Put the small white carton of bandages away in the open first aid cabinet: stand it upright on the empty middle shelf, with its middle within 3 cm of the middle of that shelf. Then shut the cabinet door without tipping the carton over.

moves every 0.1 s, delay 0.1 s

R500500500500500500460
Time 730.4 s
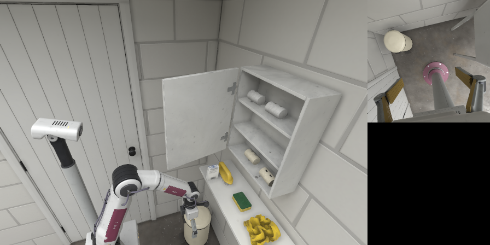C532 R509757396500600500530500405144

R500498502501499498460
R500494505502498495460
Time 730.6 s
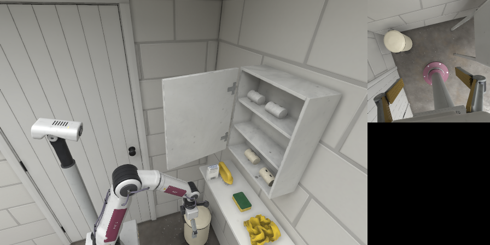C532 R509757396500600500530500405144

R499489510503495491500
R499484515505493487460
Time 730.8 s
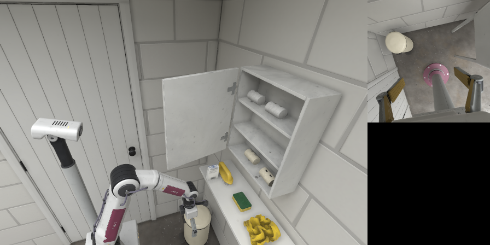C532 R509756397504600501531500405129

R499479519506492484460
R499476521507491483464
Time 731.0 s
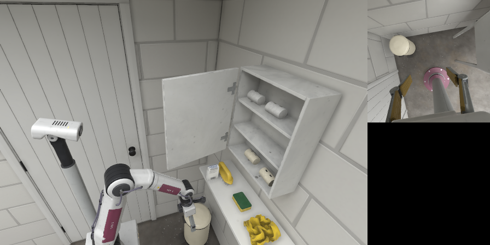C532 R509752401515599506537500407104

R499474524508491482500
R499472526509491482500
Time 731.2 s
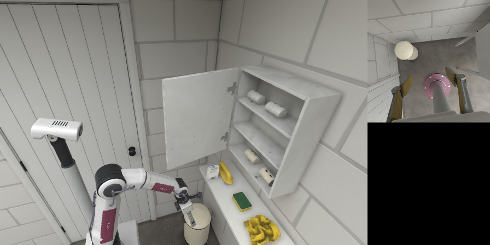C532 R509749404522597510541500409089

R499470528510491483500
R500469528510491483500
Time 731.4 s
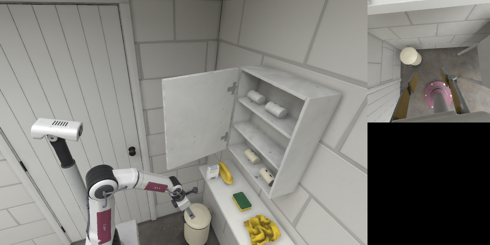C532 R509742410535592518547500412068

R502469529510491483500
R503468530511492483500
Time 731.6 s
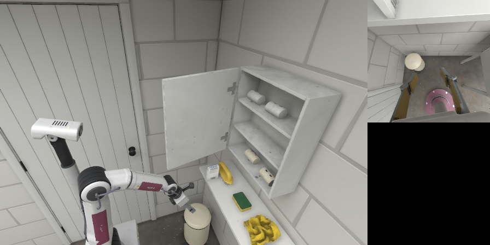C532 R509737415543586526552500415068

R504468530512493483500
R504467530513494483500
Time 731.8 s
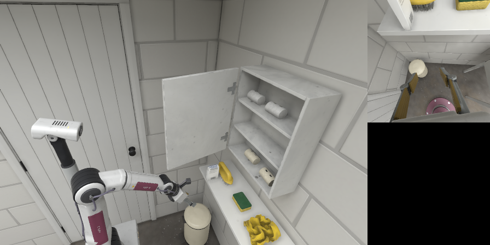C532 R509732420549581532555500417068

R505467530513495483500
R506467531513495483500
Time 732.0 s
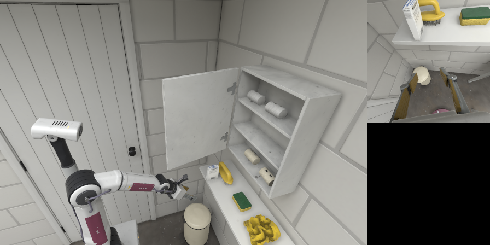C532 R510726425556573540558500419068

R506469530512496484500
R506472527512498485500
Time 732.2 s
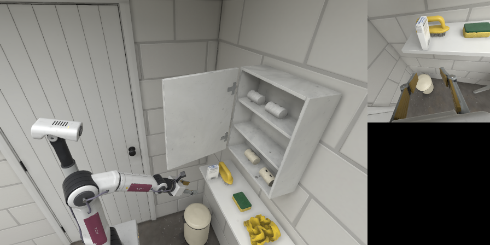C532 R512720430562563547560500420068

R505477523510501487500
R505481518509504489500
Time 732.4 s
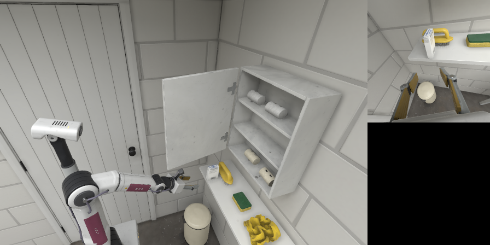C532 R513714436568552552561500421068

R505483515508506490500
R506483514508508489500
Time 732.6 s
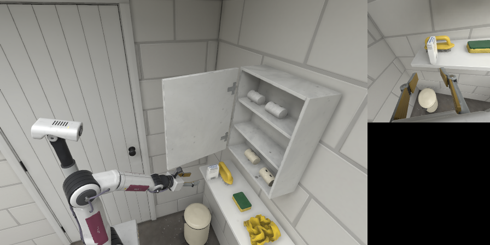C532 R514712438571547552559500419068

R506485513507509489500
R505489510505508491500
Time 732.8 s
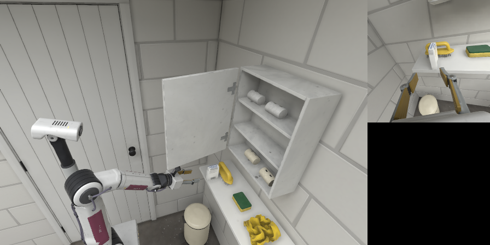C532 R515709440577539550555500416068

R503492506503506494500
hold
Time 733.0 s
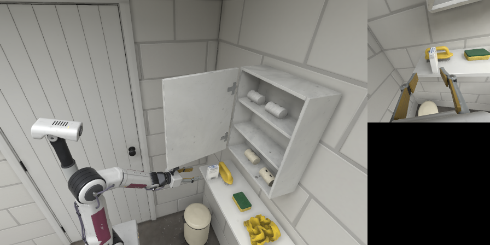C532 R516707442581534547550500414068

hold
hold
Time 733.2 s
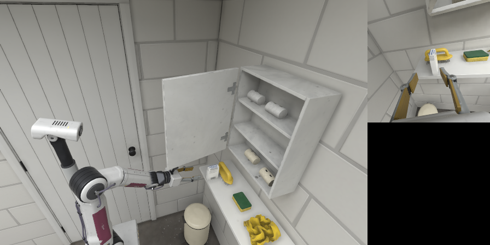C532 R516706443583532546549500413068

hold
R506503502501503499500
R513506503502506497500
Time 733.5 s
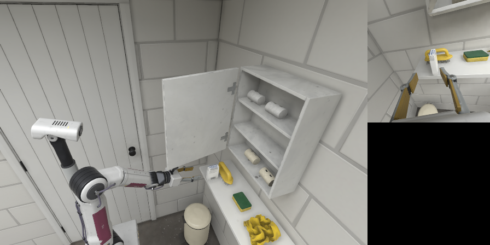C532 R517706443583531546548500412068

R523510506503510494500
R529512507504512492500
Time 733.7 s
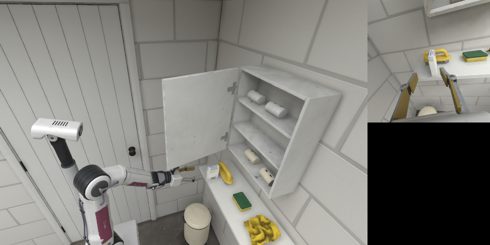C532 R519708443585529543545500411068

R531512509503511493500
R530511508503509494500
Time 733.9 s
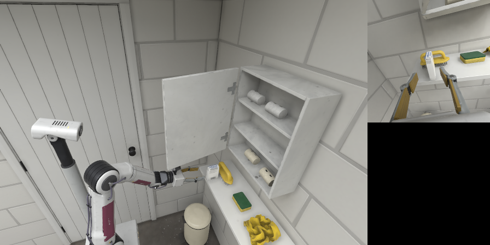C532 R525710445590524537538500407068

R528508508502506495500
R527508508
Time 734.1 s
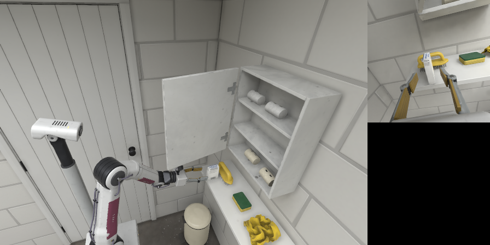C532 R531712446593520532532500405068

R527506508500501498500
R526505508500500498500
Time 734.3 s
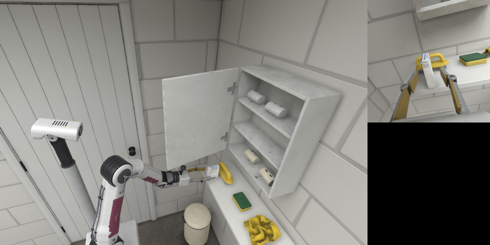C532 R536713448593518531531500405068

R523505508
R519504507501499498500
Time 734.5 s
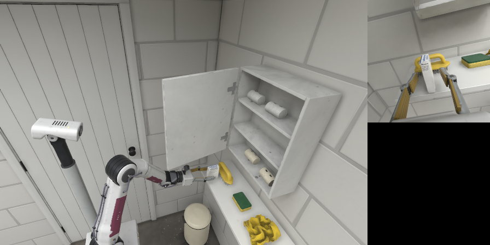C532 R540714449594518530531500405068

hold
R505501501
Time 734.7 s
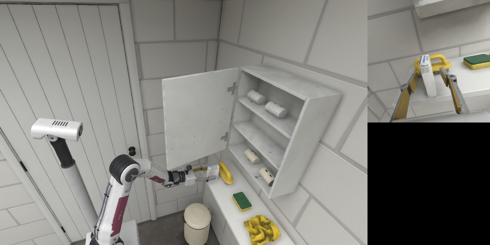C532 R543715450594517531532500405068

R501499500500500500500
R500500500500500500460
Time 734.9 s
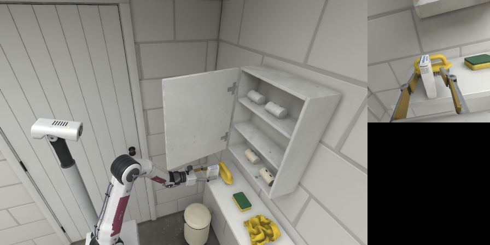C532 R544715450594516531532500405068

R500500500500500500460
R500500500500500500460
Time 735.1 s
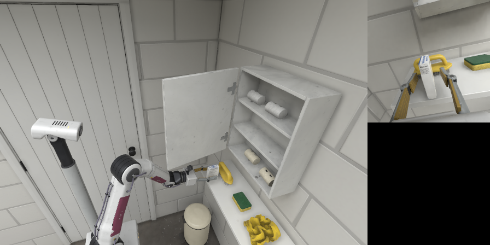C532 R544715450594516531532500405068

R500500500
R500500500500500500460
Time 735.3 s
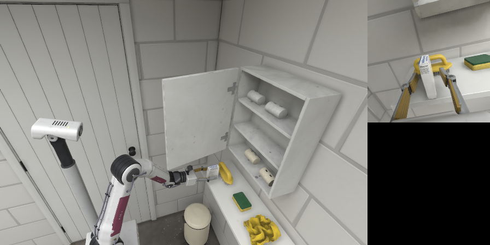C532 R544715450594516531532500405057

R500500500500500500478
hold
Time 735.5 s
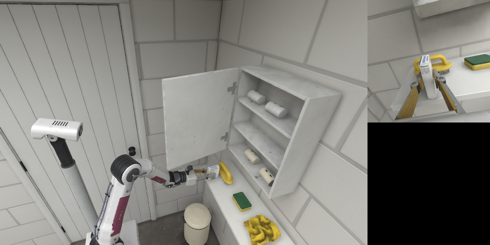C532 R544715450594516531532500405026

hold
R500500500500500500497
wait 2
R494492498
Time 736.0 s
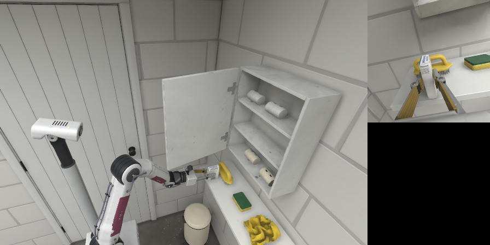C532 R544715450594516531532500405025

R489484493
R488476483500496500500
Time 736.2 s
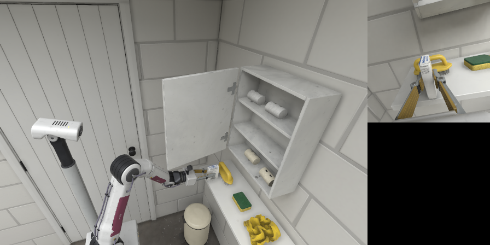C532 R543713450594516531532500405025

R493475473500492500500
R498476466500490500500
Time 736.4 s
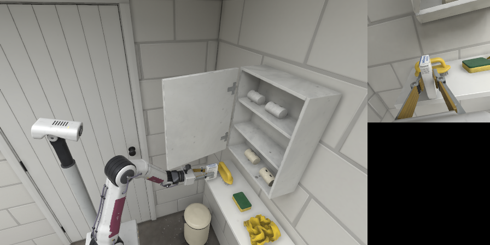C532 R540709447593516534534500406025

R501479466500489500500
R504481467500489500500
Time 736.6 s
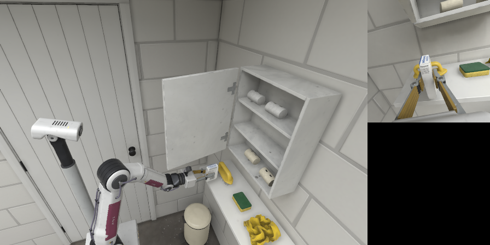C532 R540705441590516540540500408025

R506479467500491500500
R510473464500496500500
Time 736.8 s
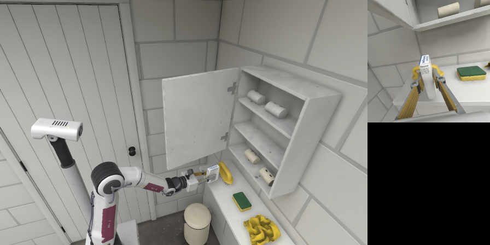C532 R541701435587516546547500412025

R515464460500503500500
R520457459499507500500
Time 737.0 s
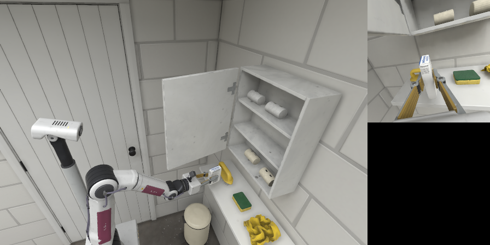C532 R544694426587516547548500412025

R523453461499509500500
R523450466500509500500
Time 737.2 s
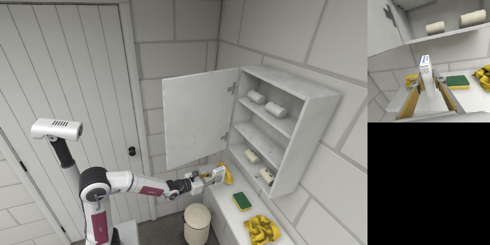C532 R546688421588516544544500410025

R521447470500508500500
R517443476500506500500
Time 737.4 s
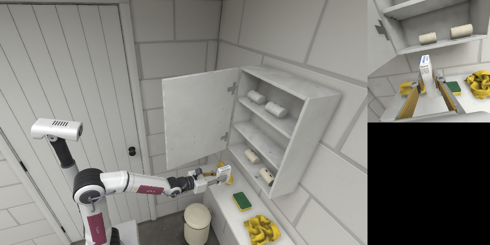C532 R551679415591517539540500408025

R514440482500505500500
R510437489
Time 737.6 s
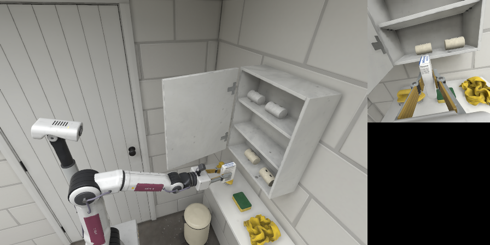C532 R554666410592517535536500407025

R507436494
R504437498
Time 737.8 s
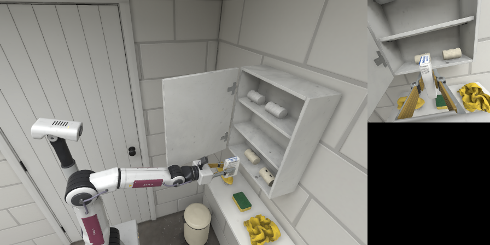C532 R555658409592517534535500406025

R503438499
R503438500500501499500
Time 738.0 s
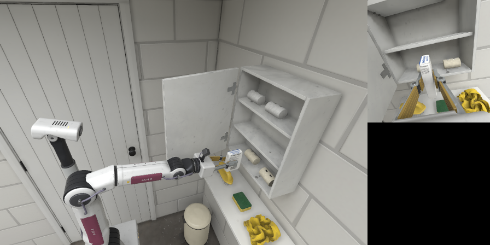C532 R556643408592517534535500406025

R504437500500502499500
R505437501500503499500
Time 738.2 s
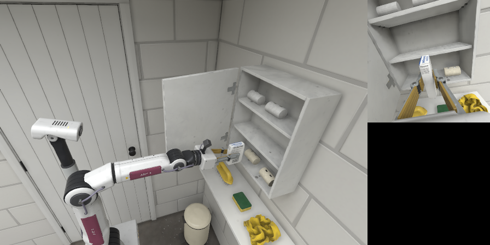C532 R556635408593517534534500406025

R507440501501503500500
R508451502501503500500
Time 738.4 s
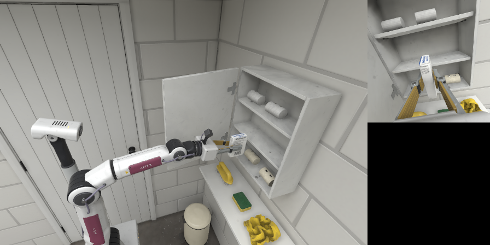C532 R557623409593517532533500405025

R507464501500503499500
R505480501
